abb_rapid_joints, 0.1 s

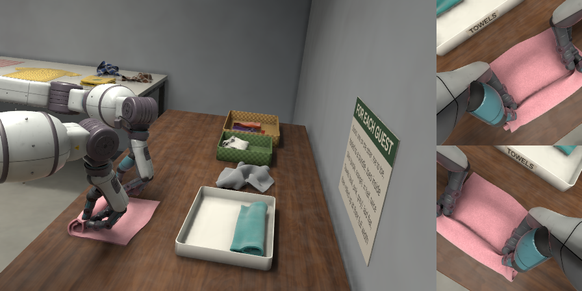R joints 127 26 -95 77 96 -79 49, 811 -17 835, -58 9 -81, 81 10 -57, 0, tips 22 44 154, 30 64 155, 6 62 154. L joints 112 36 -70 78 83 -93 35, 817 162 835, -59 -7 -80, -80 15 58, 0, tips 21 -44 155, 30 -62 155, 6 -61 153. Torso joints 293. Base. Camera 1219 -923 1402, -10 94 -33, 99 14 9
T_ROB_R: MoveAbsJ [127.1,26.2,-95.4,77.4,96.4,-78.7,48.8], vmax, fine, tool0;
T_ROB_R: g_MoveTo 0.0;
T_ROB_R: Set_thumb [21.7,44.1,154.3];
T_ROB_R: Set_index [30.1,64.1,155.3];
T_ROB_R: Set_middle [6.1,61.6,153.8];
T_ROB_L: MoveAbsJ [112.0,35.9,-70.2,77.8,82.9,-93.3,35.2], vmax, fine, tool0;
T_ROB_L: g_MoveTo 0.0;
T_ROB_L: Set_thumb [21.2,-43.6,154.5];
T_ROB_L: Set_index [30.4,-61.7,154.5];
T_ROB_L: Set_middle [6.2,-60.9,153.0];
Set_torso [293.2];
Set_base [0.0,0.0,0.0];

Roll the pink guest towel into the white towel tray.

T_ROB_R: MoveAbsJ [127.6,27.1,-95.7,79.7,94.0,-77.1,50.6], vmax, fine, tool0;
T_ROB_R: g_MoveTo 0.5;
T_ROB_R: Set_thumb [22.7,57.8,149.6];
T_ROB_R: Set_index [29.1,56.6,152.3];
T_ROB_R: Set_middle [6.2,61.5,153.1];
T_ROB_L: MoveAbsJ [111.6,37.2,-69.9,80.9,80.8,-90.9,36.7], vmax, fine, tool0;
T_ROB_L: Set_thumb [22.7,-59.9,149.4];
T_ROB_L: Set_index [29.4,-57.8,152.5];
T_ROB_L: Set_middle [6.3,-62.0,153.1];
Set_base [0.1,0.0,0.0];
